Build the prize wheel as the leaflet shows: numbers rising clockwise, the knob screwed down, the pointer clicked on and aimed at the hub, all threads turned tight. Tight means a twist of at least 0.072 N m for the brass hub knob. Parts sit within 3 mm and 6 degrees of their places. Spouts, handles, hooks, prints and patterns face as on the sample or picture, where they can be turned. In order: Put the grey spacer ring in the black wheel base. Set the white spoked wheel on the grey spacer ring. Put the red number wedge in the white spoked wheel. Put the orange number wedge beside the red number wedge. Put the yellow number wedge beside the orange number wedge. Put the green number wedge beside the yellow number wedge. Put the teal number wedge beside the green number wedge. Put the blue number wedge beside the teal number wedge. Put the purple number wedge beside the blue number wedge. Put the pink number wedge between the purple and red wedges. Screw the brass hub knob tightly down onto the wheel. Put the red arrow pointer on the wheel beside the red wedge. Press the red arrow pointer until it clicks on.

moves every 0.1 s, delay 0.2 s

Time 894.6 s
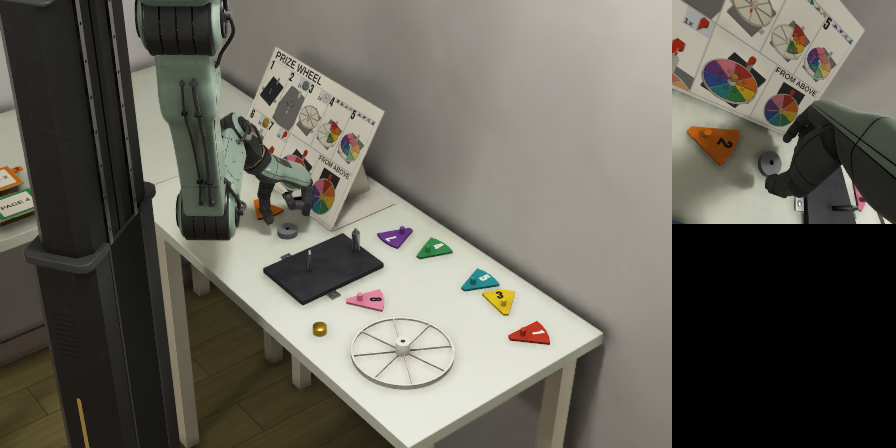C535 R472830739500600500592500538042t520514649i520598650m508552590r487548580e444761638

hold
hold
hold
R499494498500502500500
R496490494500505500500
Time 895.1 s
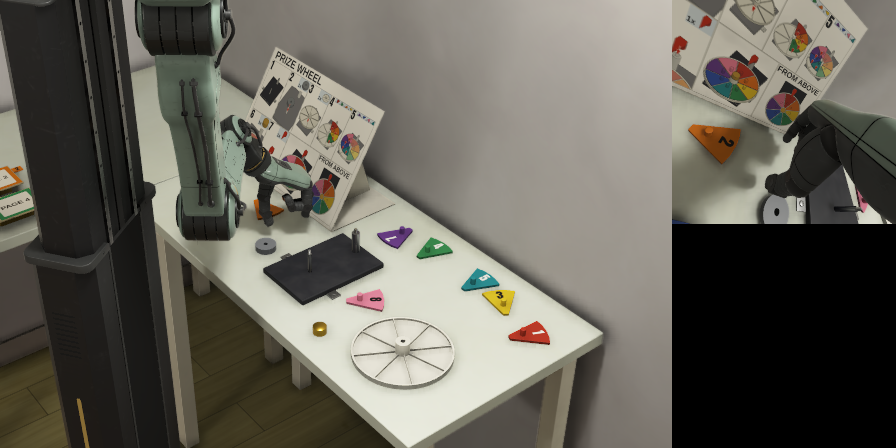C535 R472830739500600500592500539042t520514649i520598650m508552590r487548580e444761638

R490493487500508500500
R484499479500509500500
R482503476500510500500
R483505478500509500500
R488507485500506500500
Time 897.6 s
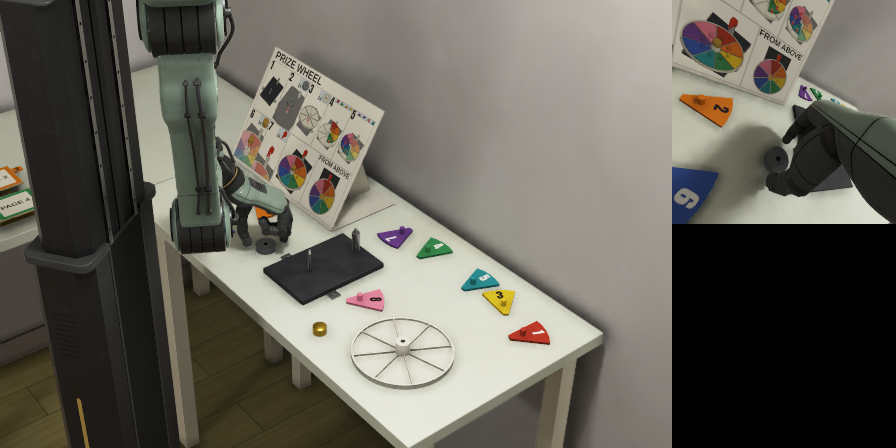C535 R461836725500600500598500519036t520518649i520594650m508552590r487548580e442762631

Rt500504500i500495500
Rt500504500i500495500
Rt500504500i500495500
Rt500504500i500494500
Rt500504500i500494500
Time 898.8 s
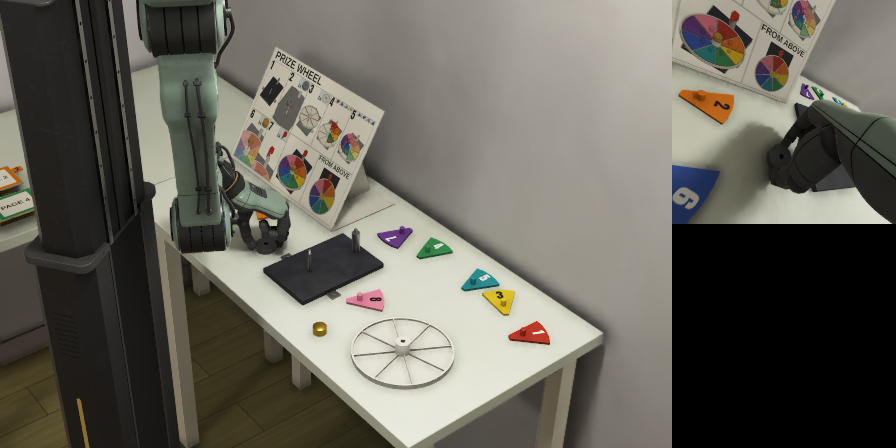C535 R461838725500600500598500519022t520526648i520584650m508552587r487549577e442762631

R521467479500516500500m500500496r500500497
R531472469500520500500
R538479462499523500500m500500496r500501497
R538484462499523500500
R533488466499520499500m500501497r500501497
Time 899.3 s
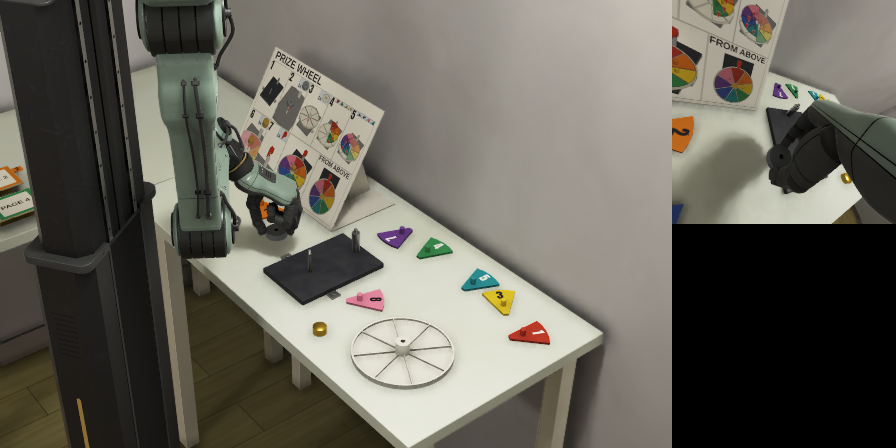C535 R467824718500600501600500500022t520527648i520583650m508552581r487549573e443763627

R523496476499514499500
R514503486499509499500m500502498r500501498
R506504494
R502502499
Rr500501499
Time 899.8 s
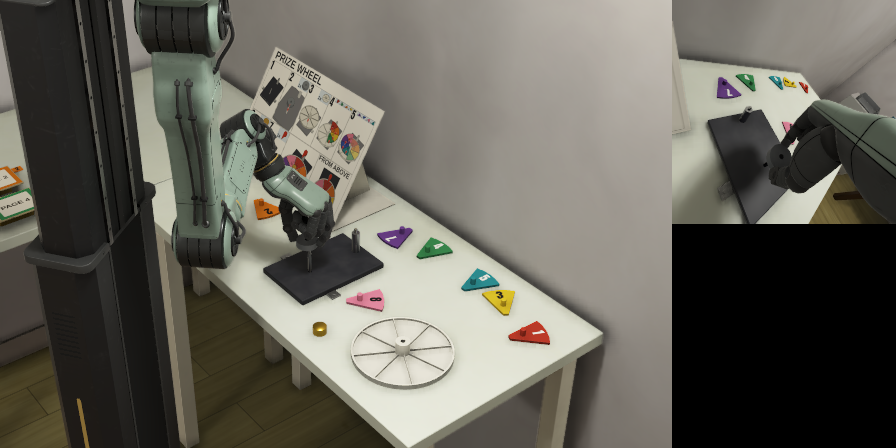C535 R484819700499600500593501465023t520527648i520583650m508553577r487550569e444763622

hold
hold
hold
R501502499
R501505499
R500509499
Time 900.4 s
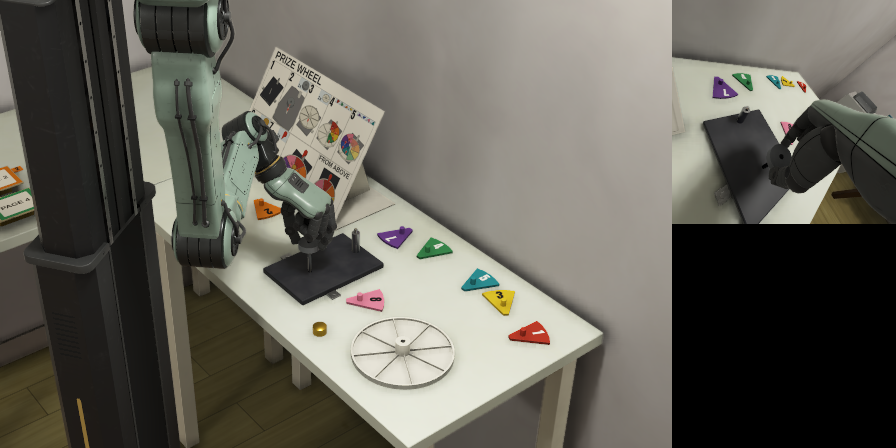C535 R485819700500600500593500464023t520527648i520583650m508554576r487551567e445763622

R500510500
R500509500
R500505500
hold
hold
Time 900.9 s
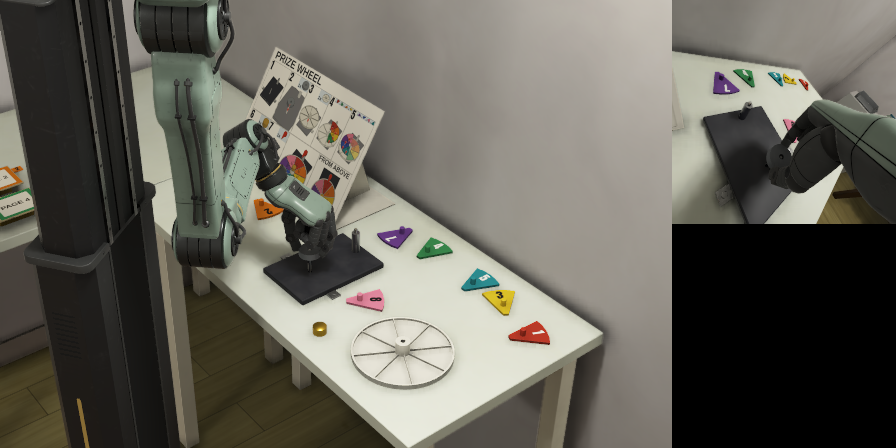C535 R485824700500600500593500464023t519527648i520583650m508554576r487551567e445763622

R500506500
R500514500
R500517500
R500517500
R500516500
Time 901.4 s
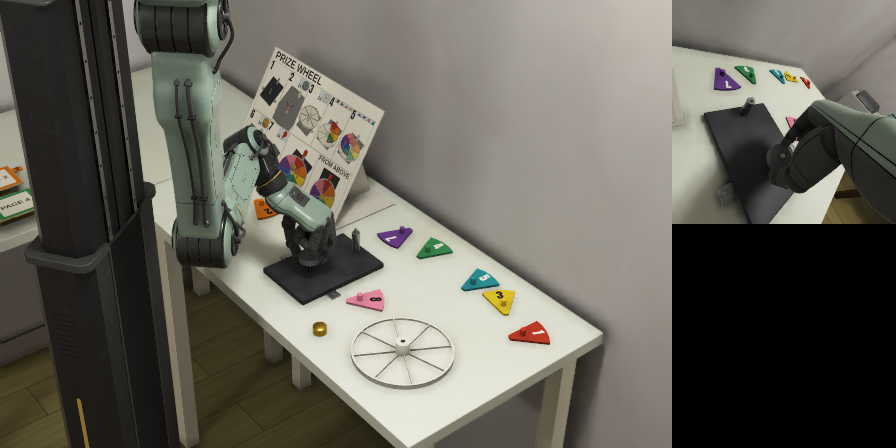C535 R485828700500600500593500464023t519527648i520583650m508554576r487551567e445763622

R500513500
R500508500
hold
hold
R500500500t501508499i501493499
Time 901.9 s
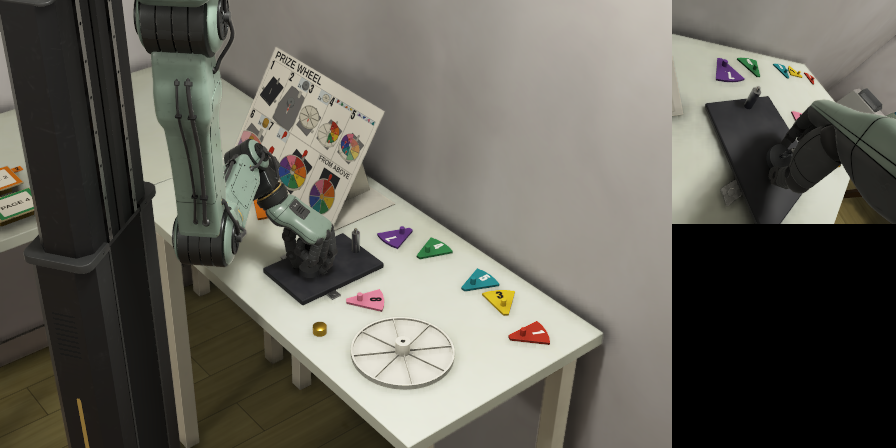C535 R485835700500600500593500464023t519526648i520583650m508554576r487551567e445763623

Rt500499500i500499500
Ri500501500
R500500500
Rt500500499i500501500
Rt500499500i500501500
Rt500495500i500505500m500500501r500500501
R500498500t500492500i500510499m500499506r500498506
R500490500t500494500i500511499m500498509
R500480500t500498500i500505500m500498509r500499506
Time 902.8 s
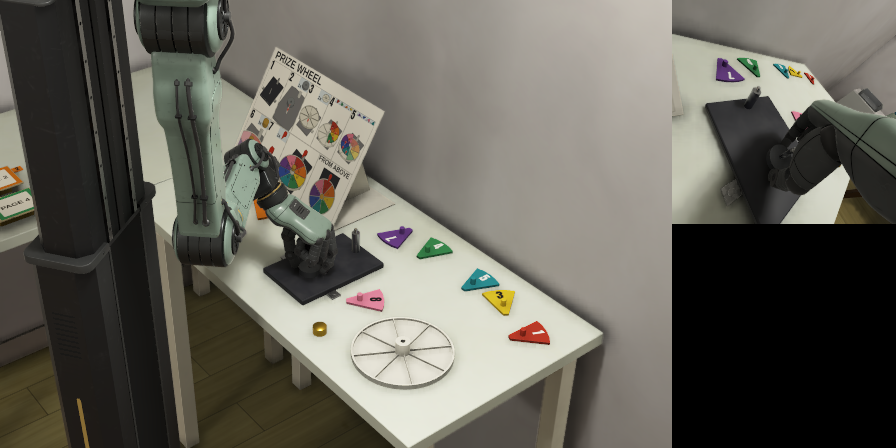C535 R485835700500600500593500464027t519524648i520585650m508554576r487551567e445763623

R502467498500501500500m500500507r500499507
R506460493500503500500i500498500m500500505
R517472477500508500500i500498500r500499504
R528489462500514500500i500499500m500500502r500500502
R534500454500516500500
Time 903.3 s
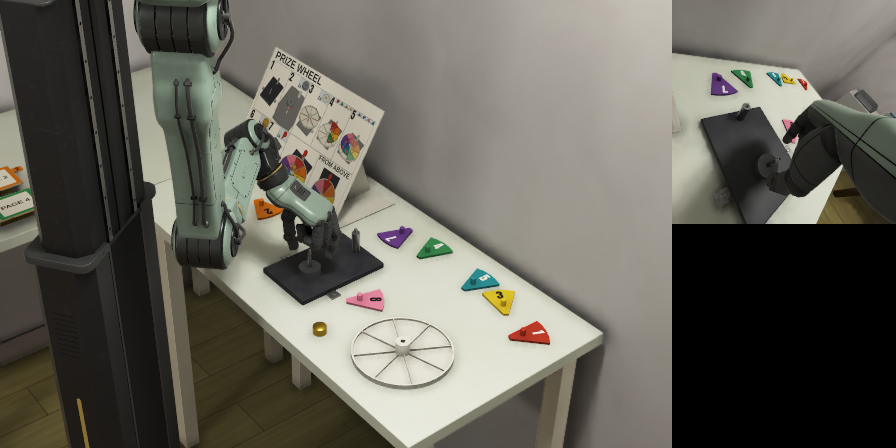C535 R486821699500600500593500462037t519518648i520595650m508552588r487549578e445763621

R536504452499517500500
R535506453499517499500
R535505454499517499500
R535505453499517499500
R535505453499517499500
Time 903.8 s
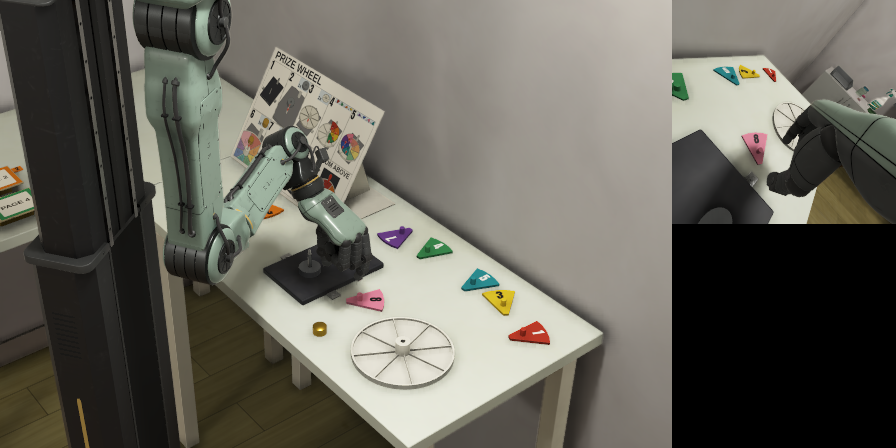C535 R502819678499600501580501440036t519518648i520594650m508552590r487549580e442763612

R535505453499517499500
R535506454499517499500
R531508458499517499500
R526510465499516499500
R516513478499513499500
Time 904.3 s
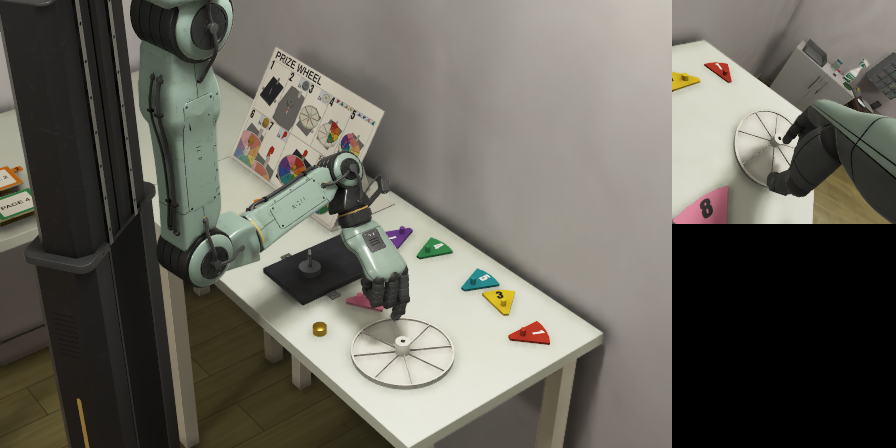C535 R521822653499600501557501418036t519518648i520594650m508552590r487549580e441763613

R507514491499510499500
R501509497
R500503499499502499500
hold
hold
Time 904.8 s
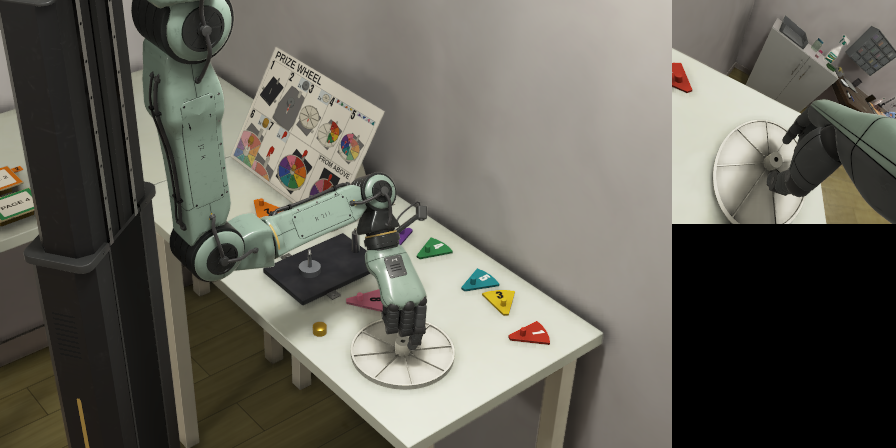C535 R530828640499600501536501407036t519518648i520594650m508552590r487549580e446763617

hold
R500507499t500503500i500497500
R499513498t500505500i500495500
R499514498
R500512499t500504500i500495500
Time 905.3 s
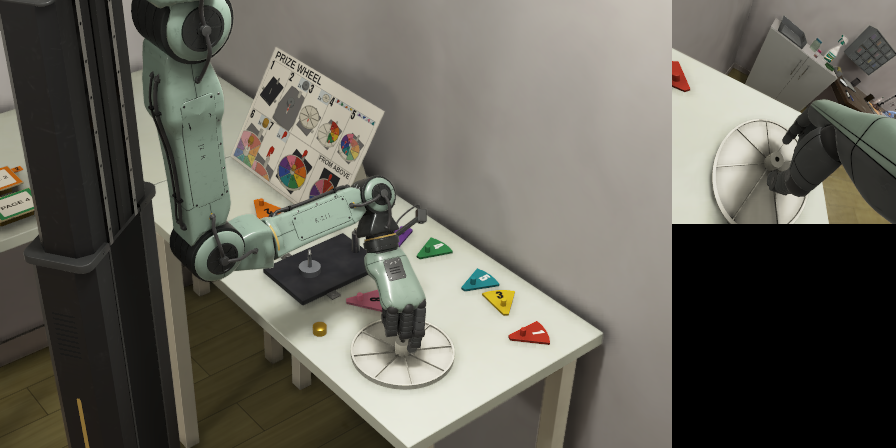C535 R530829640500600500535500406035t519519648i520593650m508552590r487549580e446763617

R500507500t500503500i500496500
Rt500503500i500496500
Rt500503500i500496500
Rt500504500i500496500
Rt500504500i500496500
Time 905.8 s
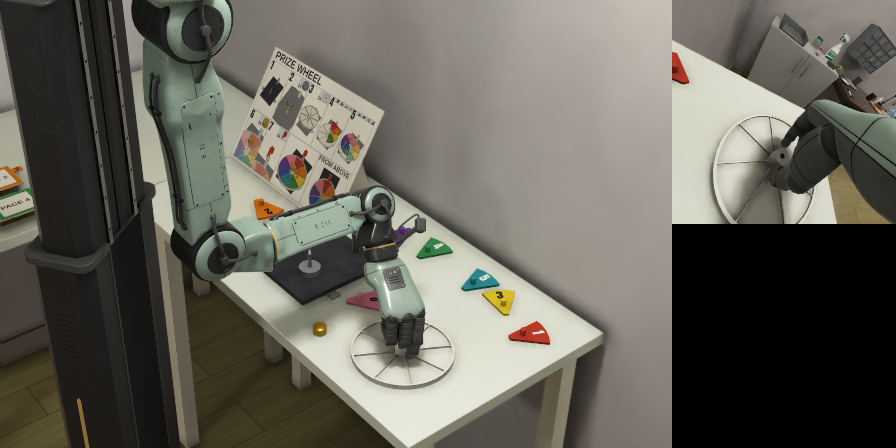C535 R530834639500600500535500406025t519525648i520586650m508552590r487549580e446763617

Rt500504500i500496500
Rt500504500i500496500
Rt500504500i500496500
Rt500504500i500496500
Rt500504500i501495500
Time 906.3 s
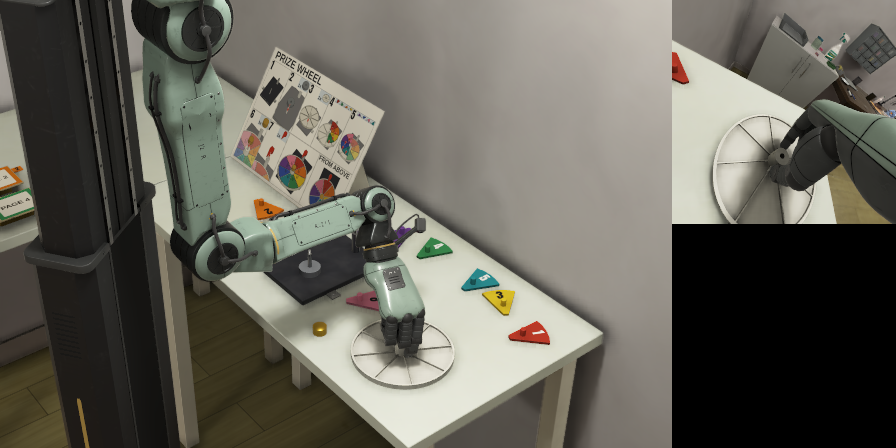C535 R530834639500600500535500406017t519531649i520580650m508552590r487549580e446763617

Rt500499500i501495500
Rt500499500i500499500
R500499500t501508498i501493498m500500499r500500499
R500492501500498500500t502517496i502487496m500500496r500500496
R498482502500495500500t502522494i503482494
R494472509500491500500i503482494m500500496r500500496
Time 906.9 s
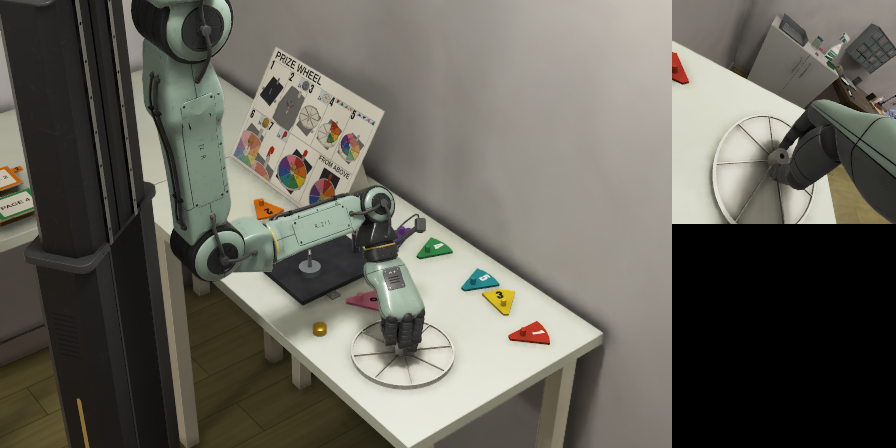C535 R530834639500600500535500406014t519531649i521576650m508552590r487549580e446763617

R487466517500487500500i503481493m500500496r500500497
R478472529500485500500m500500496r500500497
R472481539500484500500m500500496r500500497
R469488543500484500500m500500496r500501497
R468491545500485501500
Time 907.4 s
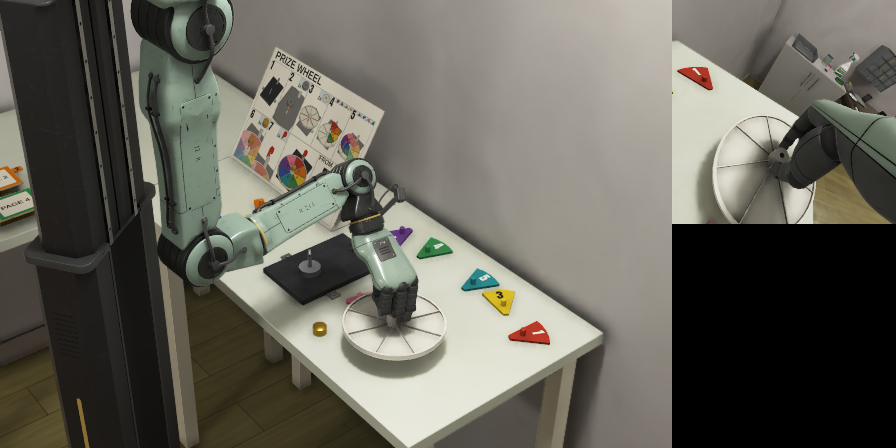C535 R524821647500600500552500415010t519535648i521575650m508552583r487549574e441763613

R467493545501485501500t503520494m500500496r500501497
R467493545501485501500
R467492545501485501500m500501497r500501497
R467492545501485501500
R467492545501485501500
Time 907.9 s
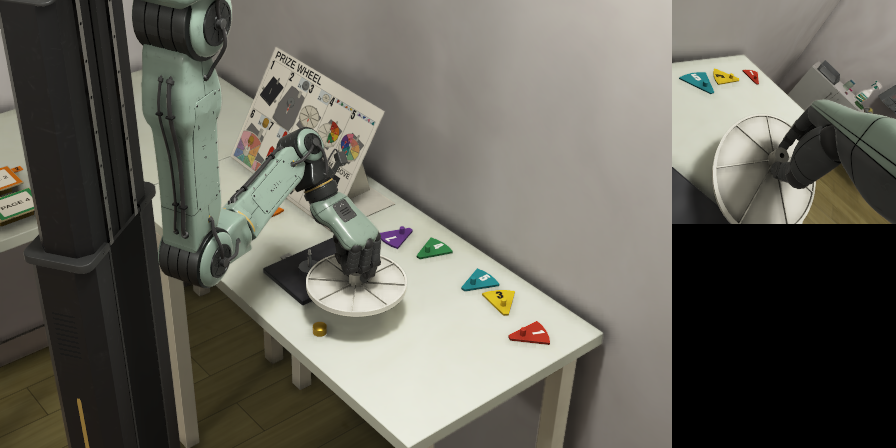C535 R506815671501600499575499433010t519535648i521575650m508553577r487550569e442763611

R468493545501485501500
R472497540500485502500
R477502532500486502500
R486509519501488501500
R494512508501491501500
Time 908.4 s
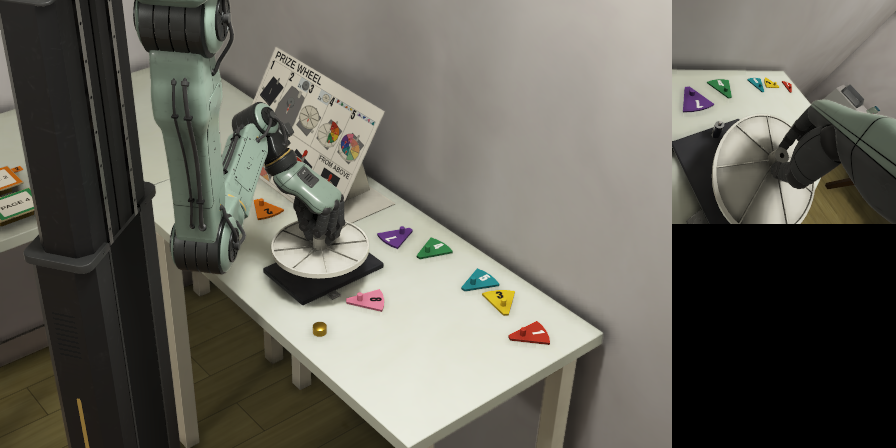C535 R491812693501600500589499455011t519535648i521575650m508553576r487551568e444763620

R499508501501495501500
R500502500
R500500501
hold
hold
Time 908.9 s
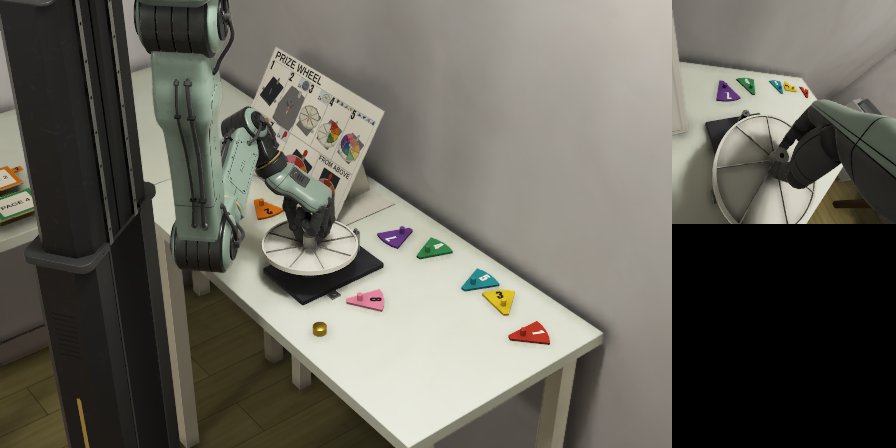C535 R485816700500600500595500470011t519535648i521575650m508553576r487551568e444763619

hold
R500500499500504500500
R500501498500507500500
R500504499
R500508500
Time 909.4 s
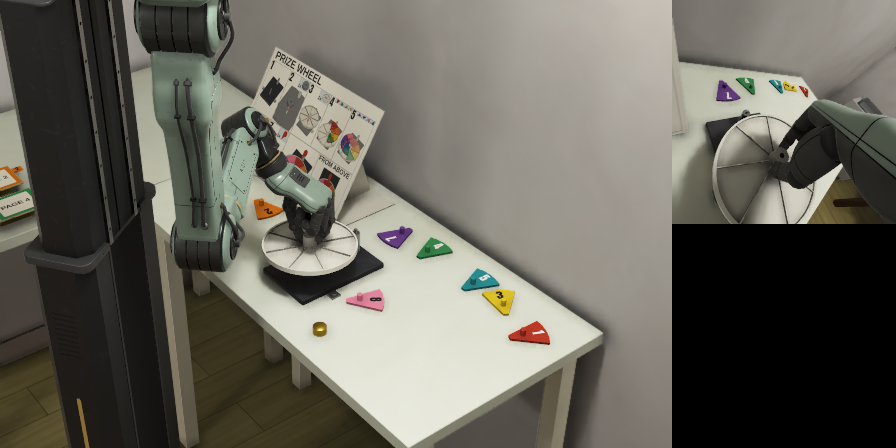C535 R485816700500600500595500469011t519535648i521575650m508553576r487551568e444763620

R500510500t504520494i502482494m500501500r500501500
R500508500
R500505500
hold
R499502499
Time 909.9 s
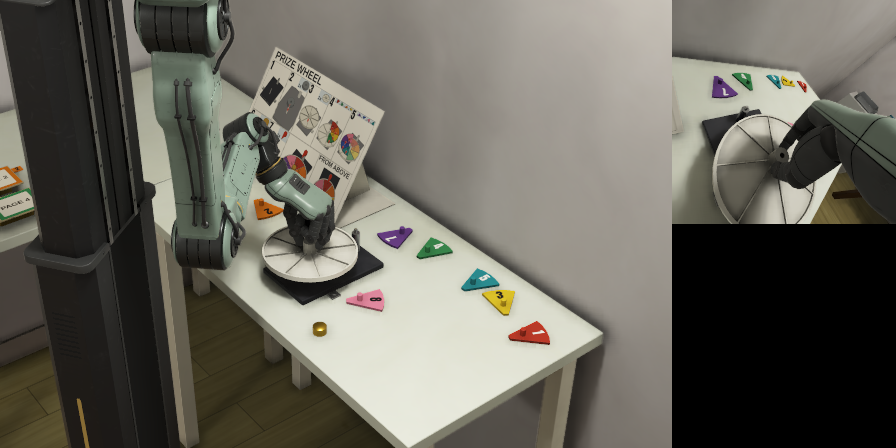C535 R485820700500600500593500464011t520535648i521575650m508554576r487551568e444763621

hold
R500502499
hold
hold
hold
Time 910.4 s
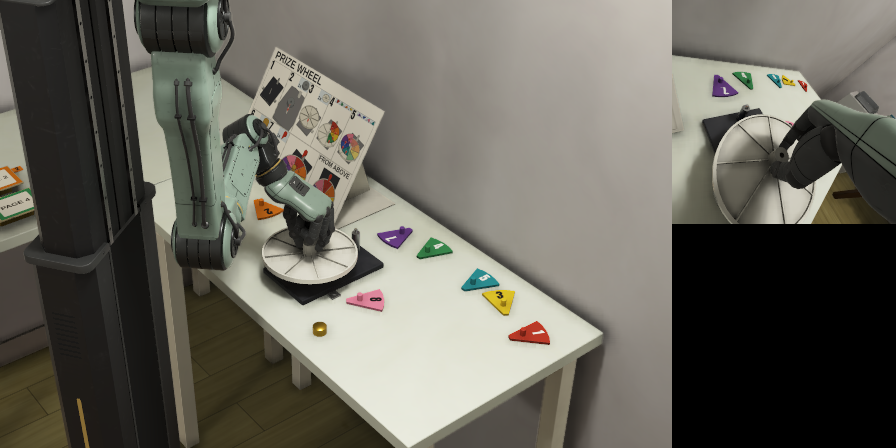C535 R485821699500600500593500464011t521535648i521575650m508554576r487552568e444763621

R500506500
R500514500
R500517500
R500514500
R501508500
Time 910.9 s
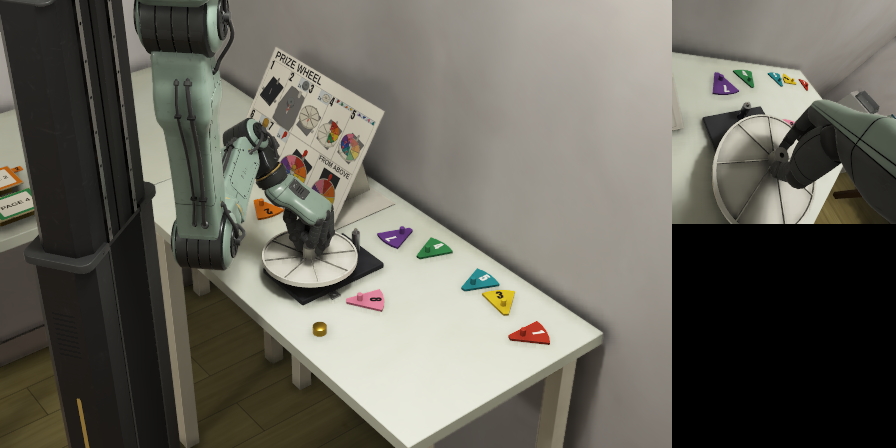C535 R485824699500600500593500464011t521535648i521575650m508554576r487552568e444763621

hold
hold
Rt501515496i502486496
Rt501505499i501495499
Rt500499500i500501500
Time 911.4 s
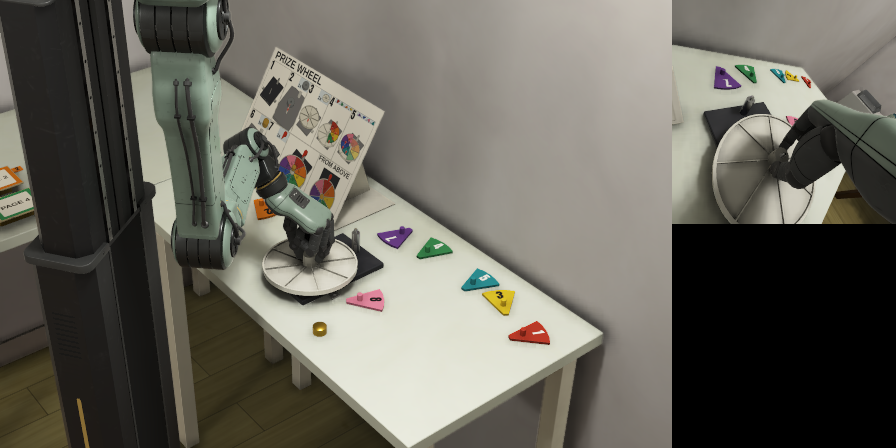C535 R485828699500600500593500464011t521535648i521575650m508554576r487552568e444763621

hold
Ri500501500
Rt501500500i500501500
Rt500498500i499503500
R500498500t500494500i499507500m500498503r500499503
R500491500t500493500m500499504r500499506
